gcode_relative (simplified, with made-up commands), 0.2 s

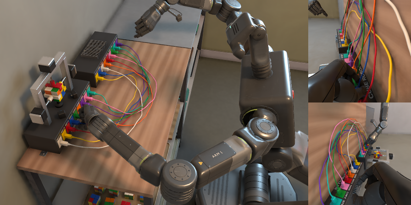R 650 -282 144, 75 6 -65, -8 100 0, 12, tips 15 28 124, 15 66 125, 7 43 74, -10 41 66, -22 39 60. L 736 222 39, 77 0 -64, 0 100 0, 0, tips 18 -40 123, 17 -54 125, 6 -43 72, -10 -40 63, -21 -39 57. Base. Camera 285 922 930, 16 -69 -70, -97 -23 0

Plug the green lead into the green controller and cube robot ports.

T1 G91 G1 X-0.5 Y0.3 Z0.5 A0.0 B0.0 C0.0 S11.7
T2 G91 G1 X-4.0 Y-1.2 Z1.1 A0.0 B0.0 C0.0 S9.4
T2 M100 (thumb) -0.3 1.3 1.1
T2 M100 (index) -0.5 -3.4 0.5
T2 M100 (ring) 0.0 -0.8 1.0
